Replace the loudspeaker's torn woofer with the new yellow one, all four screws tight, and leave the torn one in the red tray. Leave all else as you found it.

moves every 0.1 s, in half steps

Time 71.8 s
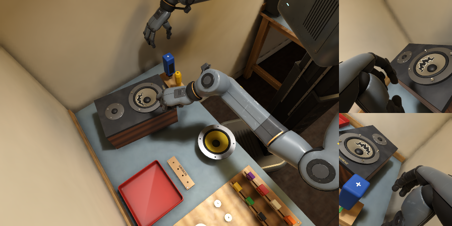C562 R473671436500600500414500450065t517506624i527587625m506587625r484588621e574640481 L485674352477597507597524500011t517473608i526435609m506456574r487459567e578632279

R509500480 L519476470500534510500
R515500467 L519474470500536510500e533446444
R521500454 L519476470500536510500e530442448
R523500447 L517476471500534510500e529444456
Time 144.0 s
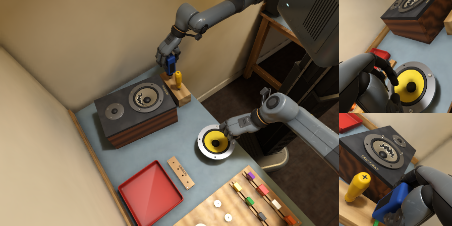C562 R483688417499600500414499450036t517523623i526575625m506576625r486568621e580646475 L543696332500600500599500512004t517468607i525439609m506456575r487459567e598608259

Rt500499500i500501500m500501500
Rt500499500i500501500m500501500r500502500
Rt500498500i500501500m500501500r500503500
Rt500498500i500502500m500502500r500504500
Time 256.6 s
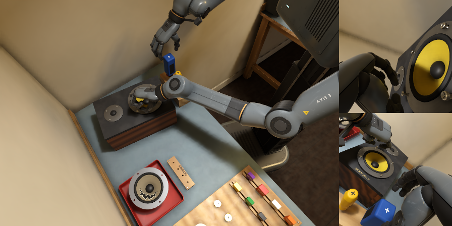C562 R482671417500600500414500448064t517506624i527587625m506587624r484587621e571634486 L450688359455583468585530457005t517469608i525438609m506456575r487460566e569644318

L497498496524484476500e475484498
L498498498524482476500e470478489
L495500497522482476500e468476489
L495500495522484476500e470476491
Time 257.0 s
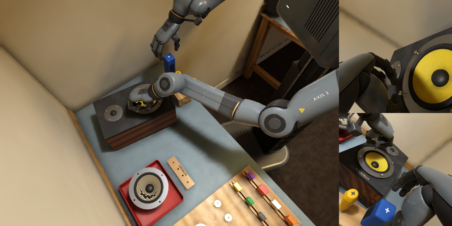C562 R482671417500600500414500448064t517506624i527587625m506587624r484587621e571634486 L450689359475595480594519473005t517469608i525438609m506456575r487460566e563640317

L497498494524484476500
L497498496524482476500
L496498499523482478500
L497500496519486481500e478478502
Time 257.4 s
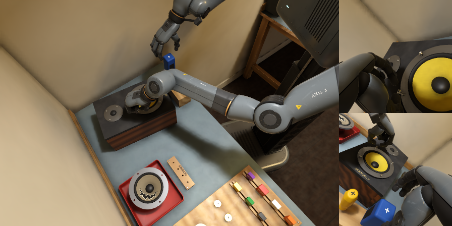C562 R482671417500600500414500448064t517506624i527587625m506587624r484587621e571634486 L450689359494600495599505487005t517469608i525438609m506456575r487460566e558636319

L497500496515490483500e478476492
L499500496509494490500
hold
hold
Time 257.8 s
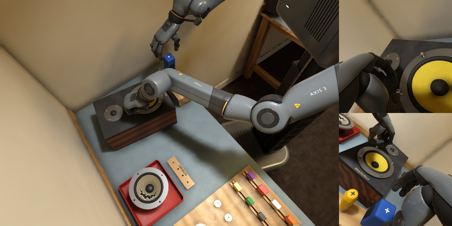C562 R482671416500600500414500448064t517506624i527587625m506587624r484587621e571634486 L450689359500600500600500491005t517469608i525438609m506456575r487460566e555633318

L500500500
hold
hold
L498500498500504500500
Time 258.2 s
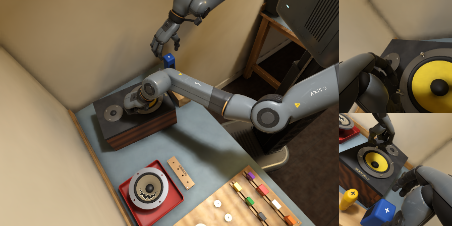C562 R482671417500600500414500448064t517506624i527587625m506587624r484587621e571634486 L450689359500600500600500491005t517469608i525438609m506456575r487460566e555633318

L498500498500510500500
L498502498500518500500
L496502499500524500500
L494502499500528500500
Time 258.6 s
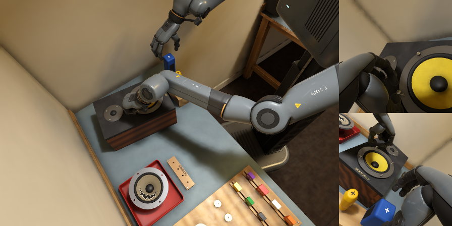C562 R482671417500600500414500448064t517506624i527587625m506587624r484587621e571634486 L449690358500600500597500476005t517469608i525438609m506456575r487460566e554632316

L494504499502532500500
L494504499502534500500
L493504497500532500500
L496502499500530500500
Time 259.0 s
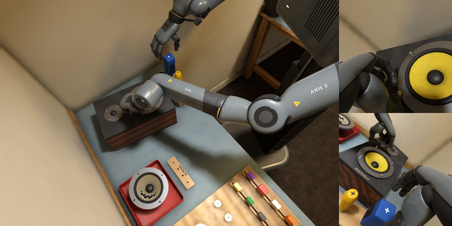C562 R482671417500600500414500448064t517506624i527587625m506587624r484587621e571634486 L447691358500600500588500453005t517469608i525438609m506456575r487460566e551628315

L496502499500528500500
L496500499500520500500
L498500500502512500500
hold
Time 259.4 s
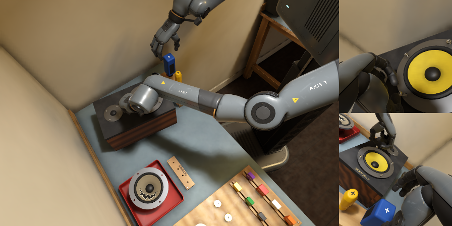C562 R482671417500600500414500448064t517506624i527587625m506587624r484587621e571634486 L447691358500600500581500442005t517469608i525438609m506456575r487460566e549625316

L500500500500502500500
hold
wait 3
L502500498
L502502498
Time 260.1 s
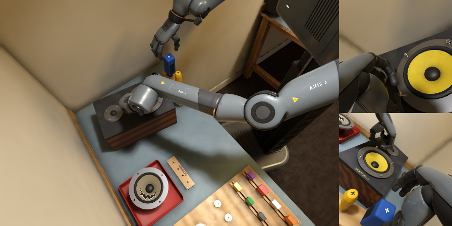C562 R482671417500600500414500448064t517506624i527587625m506587624r484587621e571634486 L447691358500600500581500441005t517469608i525438609m506456575r487460566e548625316

hold
hold
hold
L502502500
L502506500
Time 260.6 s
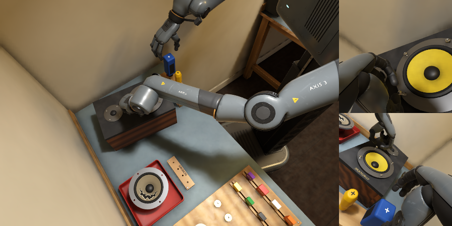C562 R482671417500600500414500448064t517506624i527587625m506587624r484587621e571634486 L447692358500600500581500441005t517469608i525438609m506456575r487460566e549625316

L502512500
L500514500
L500514500
L500510500
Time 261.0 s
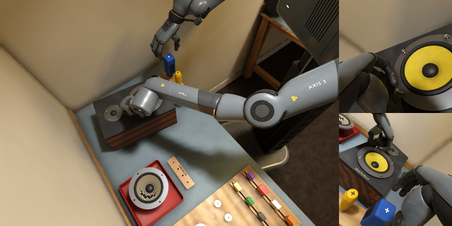C562 R482671417500600500414500448064t517506624i527587625m506587624r484587621e571634486 L447695358500600500581500441005t517469608i525438609m506456575r487460566e548625317

hold
hold
Lt501498500i500503500
Lt500496500i499505500
hold
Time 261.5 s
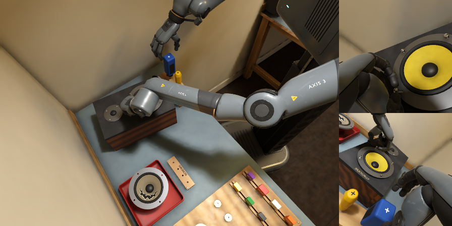C562 R482671417500600500414500448064t517506624i527587625m506587624r484587621e571634486 L447695358500600500581500441002t517467608i525441609m506456575r487460566e548625318

Lt500496500i500505500
Lt500497500i499505500
Lt501500500i500503500
Lt501500498i500502498m500500499r500500499
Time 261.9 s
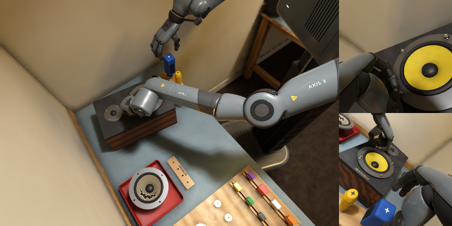C562 R482671417500600500414500448064t517506624i527587625m506587624r484587621e571634486 L447695358500600500581500441000t517466608i525445610m506456575r487460566e548625318

Lm500500497r500500498
L502500500t500497498i500503498r500500497
Lm500500497r500500497
L504498501t500497500m500500497
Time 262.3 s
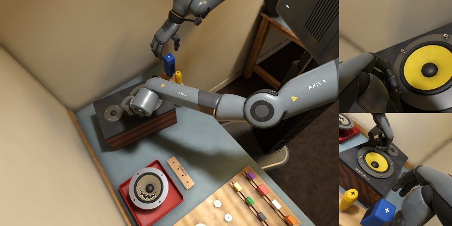C562 R482671417500600500414500448064t517506624i527587625m506587624r484587621e571634486 L447695358500600500581500441000t517465607i525446608m506456571r487460563e549625317

L507496503i500502500r500499498
L509496505
L509498503m500500499
L507498503
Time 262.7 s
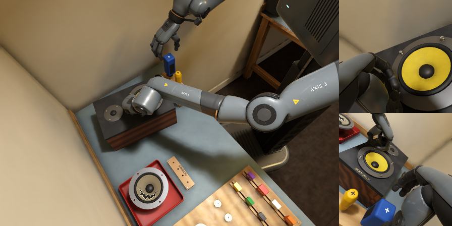C562 R482671417500600500414500448064t517506624i527587625m506587624r484587621e571634486 L449694359500600500581500441000t517465607i525446609m506456569r487459562e550627316

L504500501
L502500502
L498500500
L496500499
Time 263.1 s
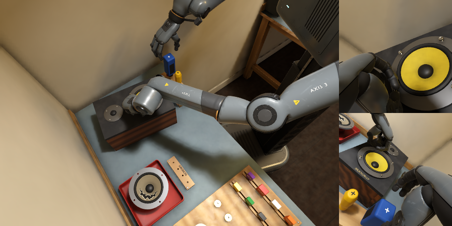C562 R482671417500600500414500448064t517506624i527587625m506587624r484587621e571634486 L449694359500600500581500441000t517465607i525446609m506456569r487459562e550627315

L496500499
L496500499
L498500498
hold
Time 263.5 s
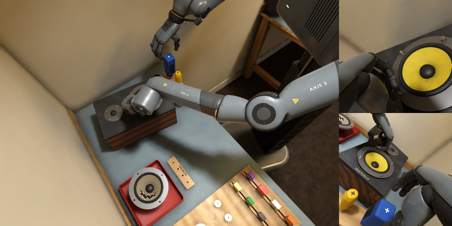C562 R482671417500600500414500448064t517506624i527587625m506587624r484587621e571634486 L448694358500600500581500441000t517464607i524447609m506456569r487459562e550626316

Lt501498499i500502499
Li500502499
Lt500499500
Lt500501500i500498500m500500501r500500501
